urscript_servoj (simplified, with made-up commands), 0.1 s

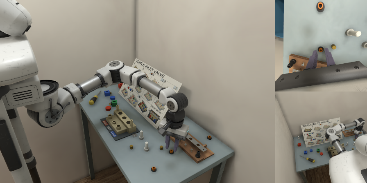R joints -18 101 92 101 79 86 68, 673 -273 33, 0 0 -100, -51 86 0, 26. Torso joints 545. Base. Camera 208 -750 646, 46 76 -47, 86 -51 1
servoj([-0.3202, 1.7708, 1.6043, 1.7549, 1.3803, 1.5012, 1.1855])
rq_move(196)
set_torso([0.545])
set_base([0.000, 0.000, 0.0000])

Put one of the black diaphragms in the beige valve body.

servoj([-0.3143, 1.7580, 1.6194, 1.7521, 1.3934, 1.4907, 1.1848])
set_base([0.000, 0.000, -0.0001])
